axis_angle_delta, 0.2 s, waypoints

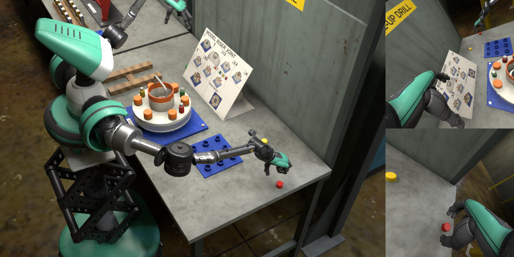R 625 -513 894, 0 -1 -100, 97 -23 0, 51, tips 15 14 124, 24 79 125, 6 80 125, -10 40 66, -22 40 59. L 577 249 1209, 0 1 -100, -65 76 1, 96, tips 15 12 123, 23 -106 124, 7 -106 125, -10 -40 66, -22 -39 60. Base. Camera -206 -1309 2220, 35 63 -70, 87 -49 -1

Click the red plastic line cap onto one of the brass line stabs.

right position: 0.8 -2.7 -1.4; rotation: -0.35 -0.02 -0.94 1.5; gripper: 5.0; thumb: -0.1 0.0 0.0; index: 0.0 0.0 0.0; middle: 0.0 0.0 0.0; ring: 0.0 0.0 0.0; little: 0.0 0.0 0.0
left position: 0.0 0.0 0.0; rotation: -0.08 1.00 0.00 0.7; thumb: 0.1 0.0 0.0; middle: 0.0 0.0 0.0; ring: 0.0 0.0 0.0; little: 0.0 0.0 0.0
base: 0.0 0.0 0.0
